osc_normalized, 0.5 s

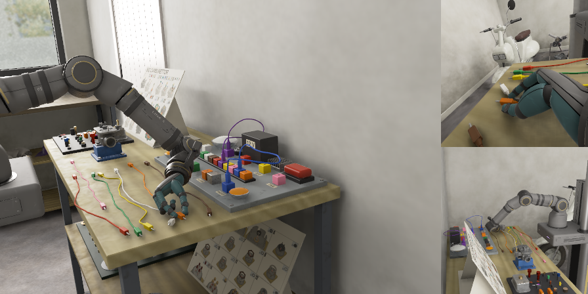R 432 -255 10, 3 -87 -49, -100 -4 0, 5, tips 13 27 105, 14 52 106, 6 37 62. Base. Camera 136 -1035 378, 45 85 -26, 88 -48 -6

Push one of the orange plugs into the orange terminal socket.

[0.000, 0.000, 0.000, 0.000, 0.000, 0.000, 1.00, 0.004, 0.064, -0.016, 0.012, -0.075, -0.020, 0.000, 0.000, -0.015, 0.000, 0.000, 0.000]
